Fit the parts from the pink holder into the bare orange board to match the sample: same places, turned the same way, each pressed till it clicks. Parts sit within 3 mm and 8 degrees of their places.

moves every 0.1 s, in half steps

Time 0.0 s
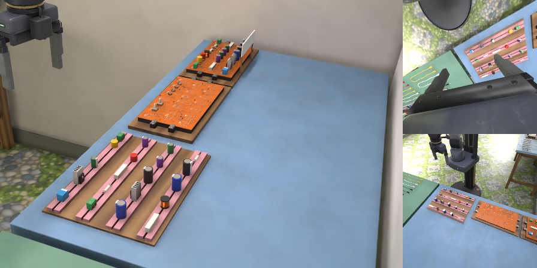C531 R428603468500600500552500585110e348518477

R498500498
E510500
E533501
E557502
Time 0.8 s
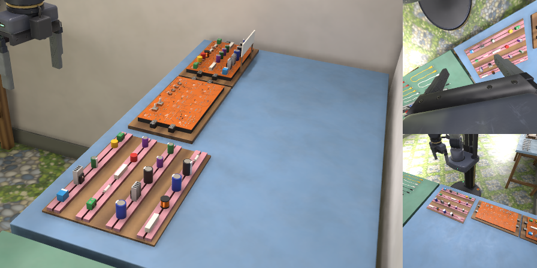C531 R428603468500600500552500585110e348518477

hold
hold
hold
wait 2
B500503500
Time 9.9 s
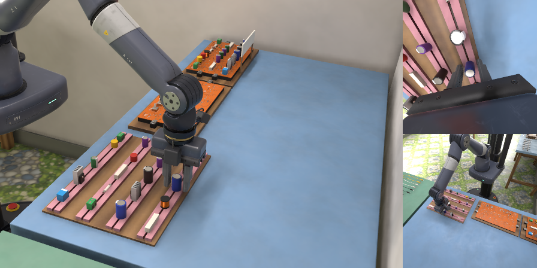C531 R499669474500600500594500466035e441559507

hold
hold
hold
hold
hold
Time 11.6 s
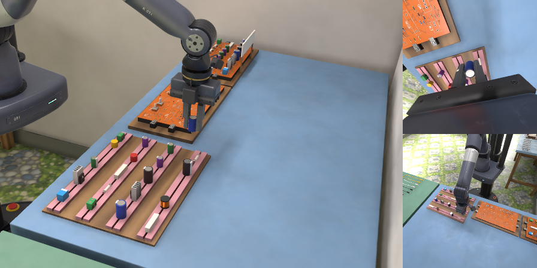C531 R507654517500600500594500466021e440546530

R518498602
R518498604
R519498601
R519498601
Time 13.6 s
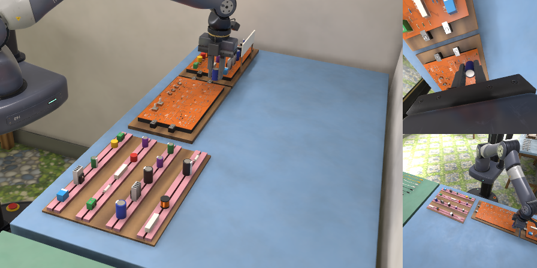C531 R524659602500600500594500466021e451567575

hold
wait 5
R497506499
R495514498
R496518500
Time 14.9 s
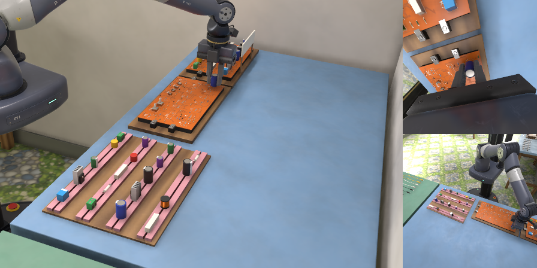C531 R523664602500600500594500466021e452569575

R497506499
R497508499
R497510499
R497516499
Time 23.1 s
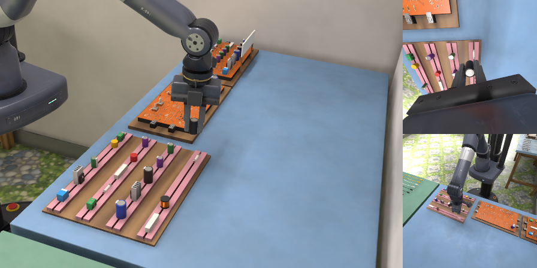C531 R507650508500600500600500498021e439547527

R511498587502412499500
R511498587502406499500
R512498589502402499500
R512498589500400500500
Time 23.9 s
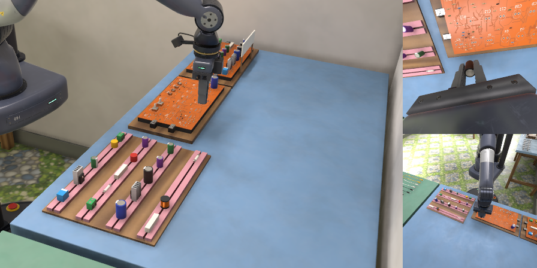C531 R513650545500600500519500598021e442546546

R513498586501402502500
R510500585501402502500
R511500587502402499500
R511498587502404499500
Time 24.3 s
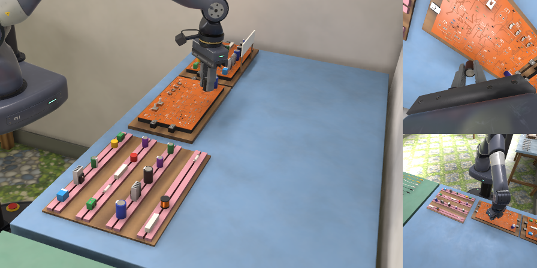C531 R516651565500600500447500585021e444549555

R511498587502410499500
R513500586500426500500
R510506585500442500500
R510520575502464499500
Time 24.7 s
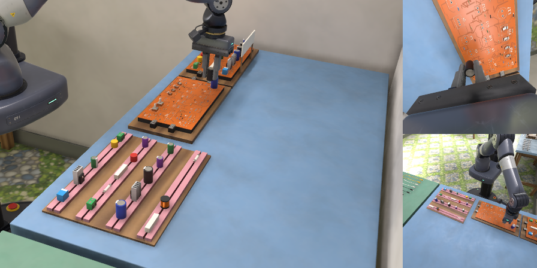C531 R519652587500600499408500538021e446555565

R508532556502482499500
R503542531
R499540512
R496528502
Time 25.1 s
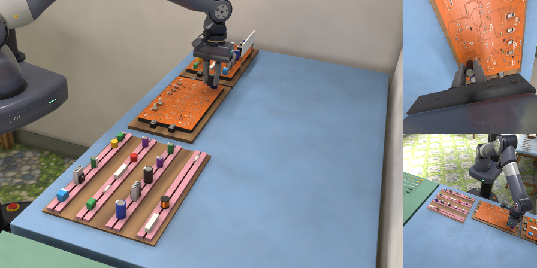C531 R520660593500600500406500534021e449561570

R497514499
hold
hold
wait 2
R497504499
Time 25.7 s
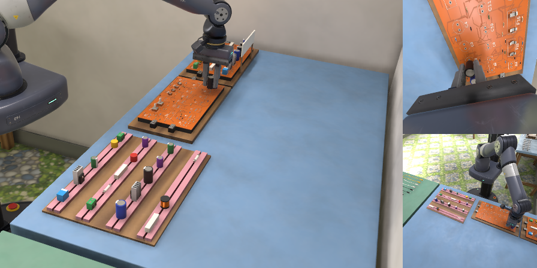C531 R520662593500600500406500534021e450562570

R497510499
R497510499
R497508499
R497508499
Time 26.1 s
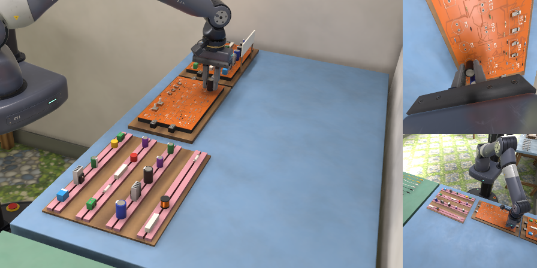C531 R520664593500600500406500534021e450563570

R497506499
R497508499
R497512499
R497516499
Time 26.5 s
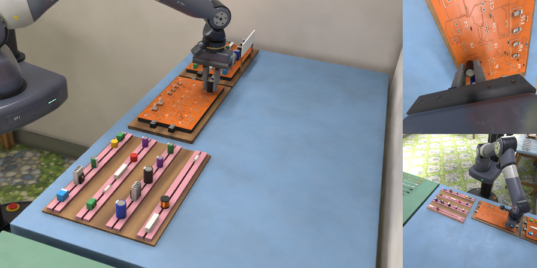C531 R520665593500600500406500534021e451564570

R497520499
R497520499
R497516499
R497516499
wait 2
R497508499
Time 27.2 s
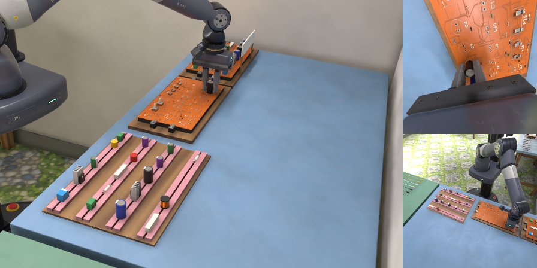C531 R520666593500600500406500534021e451564570

R497502499
R497498499
R497496499
hold
hold
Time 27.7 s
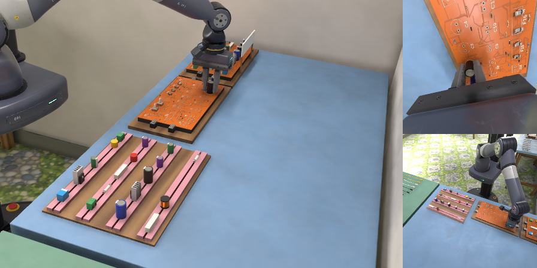C531 R520666593500600500406500534021e451564570

R497496499500500500513
hold
hold
hold
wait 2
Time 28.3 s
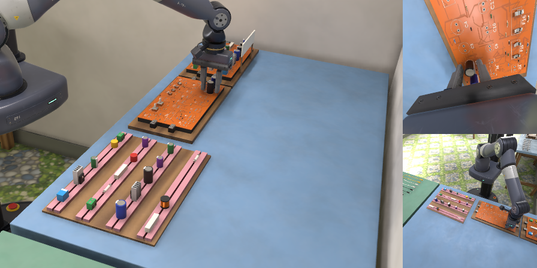C531 R520666592500600500406500534034e451564570

R497478499
R496458495
R488446473
R481448447
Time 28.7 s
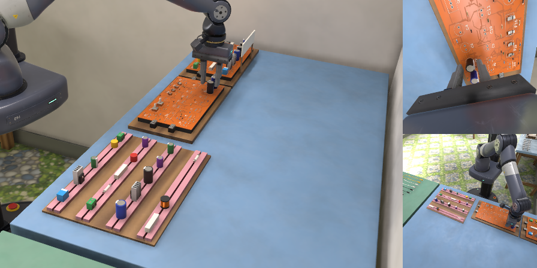C531 R519659590500600500406500534034e448559568

R473464420
R467484403
R463494394
R462498396
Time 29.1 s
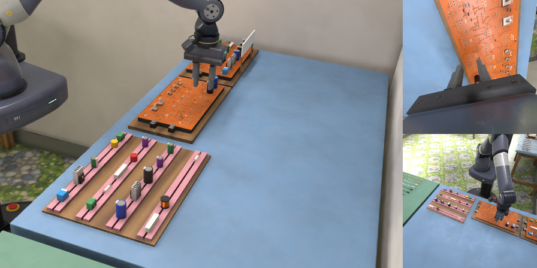C531 R512654570500600500406500534034e443549558

R462498396
R463498394
R464498396
R464498396
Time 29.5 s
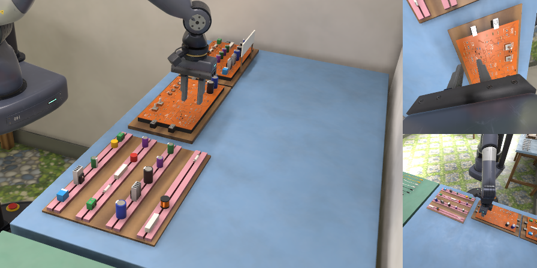C531 R505654547500600500406500534034e439543546

R464498396
R462498396
R462498396
R463498394
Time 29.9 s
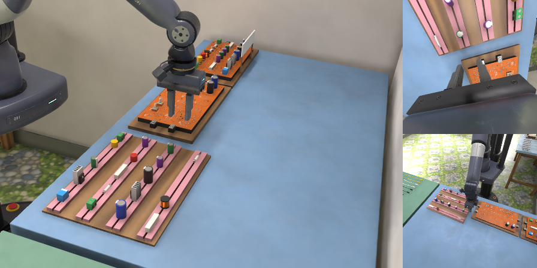C531 R497654524500600500406500534034e434540535

R464498396
R463498398
R462498396
R465500397
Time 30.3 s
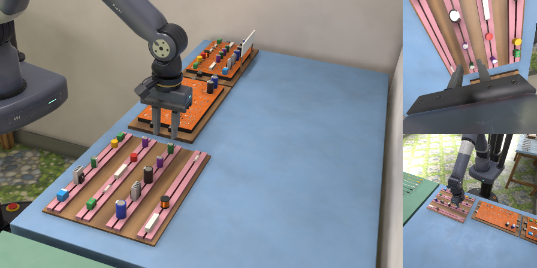C531 R489654501500600500406500534034e430539524

R467504403
R469508413
R476516436
R484522459
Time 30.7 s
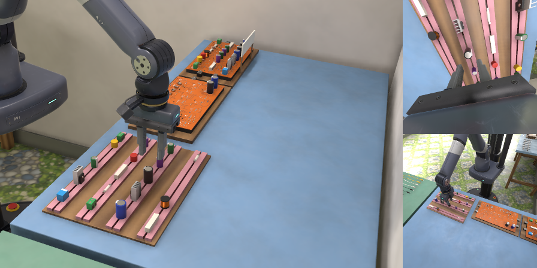C531 R483656482500600500406500534034e429542514

R491518480
R495512494
hold
hold
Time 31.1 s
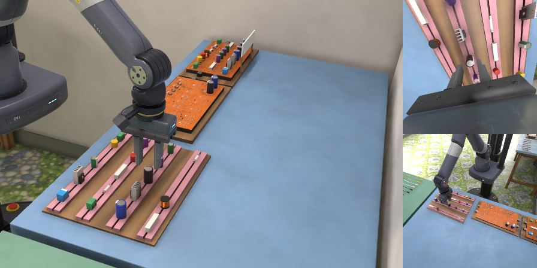C531 R482659480500600500406500534034e429544512

hold
R498512501
R498526501
R496536502
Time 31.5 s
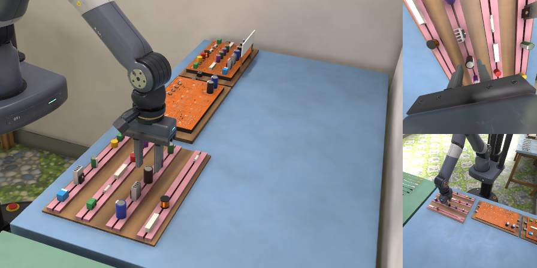C531 R482662480500600500406500534034e431545511

R496540500
R497530499
R498518501
R498506501
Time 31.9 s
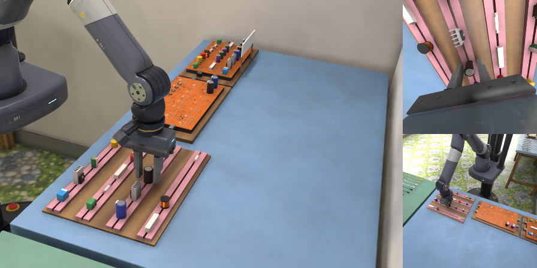C531 R482669480500600500406500534034e433548510

R498502501
hold
R498498501500500500466
hold
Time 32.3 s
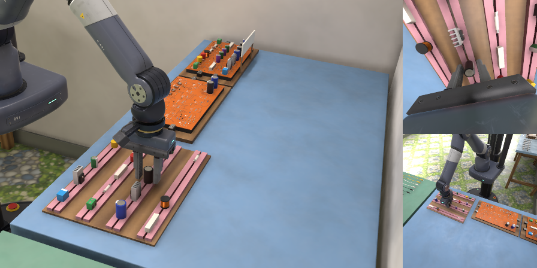C531 R482669480500600500406500534034e433549510

hold
hold
hold
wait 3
R498482501
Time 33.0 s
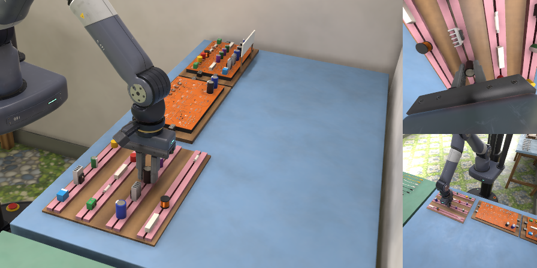C531 R482669480500600500406500534021e433549510

R500460500
R499436503
R502426510
R509434535
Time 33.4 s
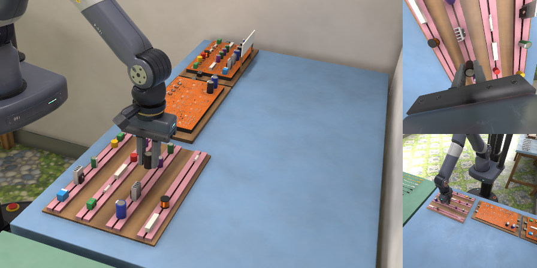C531 R482657481500600500406500534021e429542513

R520452563
R527474584
R529490594
R530498601
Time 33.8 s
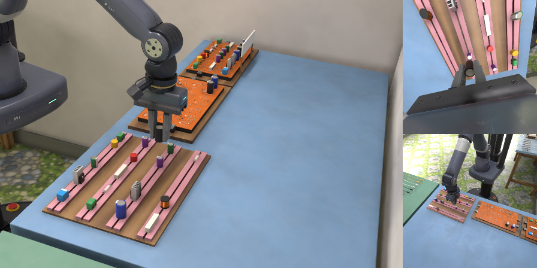C531 R488651498500600499406500534021e429538523

R532500600
R533498597
R531498598
R531498598
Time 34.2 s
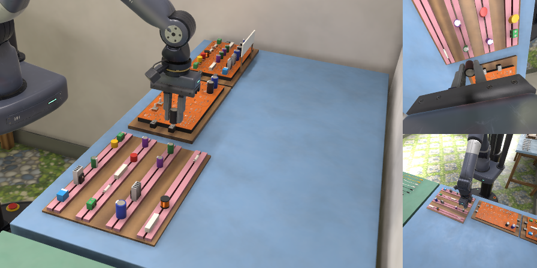C531 R495651520500600499406500534021e432538534

R531500598
R531500598
R531498598
R531498598
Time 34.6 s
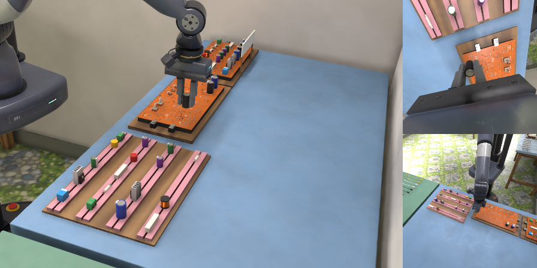C531 R503651542500600500406500534021e436541544

R531500598
R531498598
R531498598
R531500598
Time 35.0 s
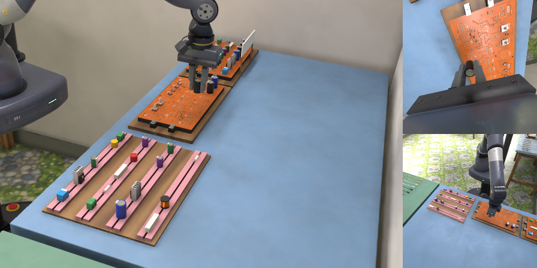C531 R509651561500600500406500534021e441546555

R529506592
R524522577
R518536560
R509542533
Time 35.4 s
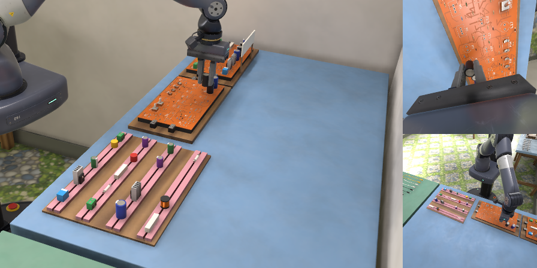C531 R516655582499600500406500534021e446554564

R501540513
R500526500
R497512499
hold
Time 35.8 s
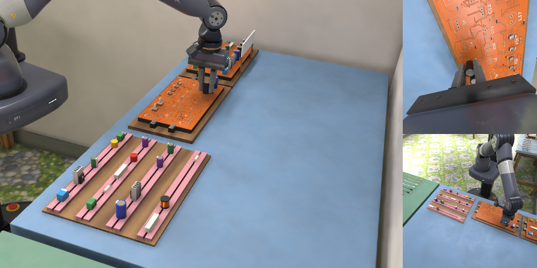C531 R516662583500600500406500534021e448557565

hold
R499498498
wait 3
R497502499
R497508499
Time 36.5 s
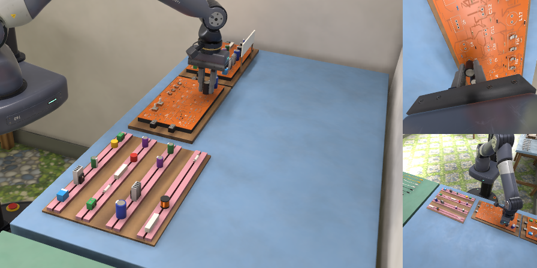C531 R516662583500600500406500534021e448558565

R497510499
R497508499
R497506499
R497506499
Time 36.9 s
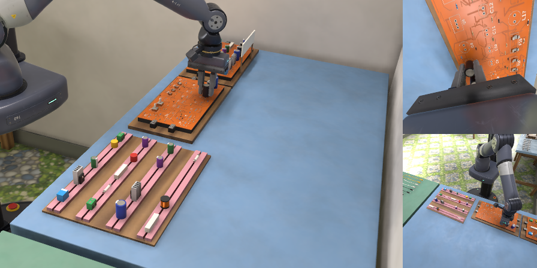C531 R516664583500600500406500534021e449559565

R497508499500498500500
R497512499
R497516499
R497520499
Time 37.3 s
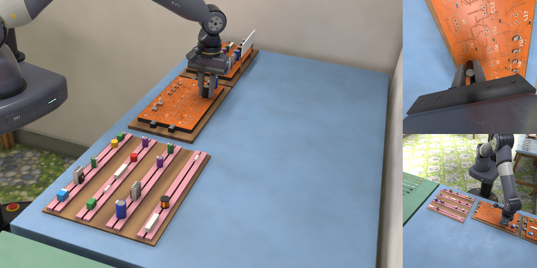C531 R516665583500600500406500533021e449559566

R497518499
R497514499
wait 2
R497508499
R497502499
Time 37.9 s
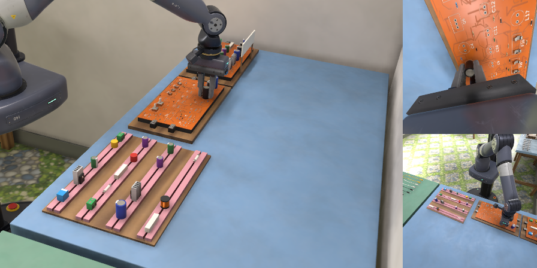C531 R516666583500600500406500533021e450560566

R497498499
R497496499
hold
hold
R497496499500500500513
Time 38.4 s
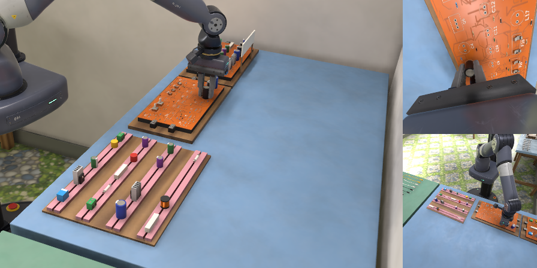C531 R516666583500600500406500533021e449559566

hold
R497496499
hold
hold
hold
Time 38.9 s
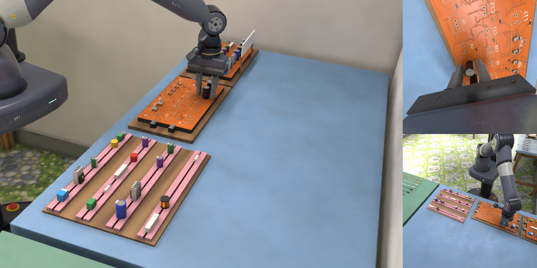C531 R516666583500600500406500533034e449559566

R497478499
R496458495
R488448473
R480448446
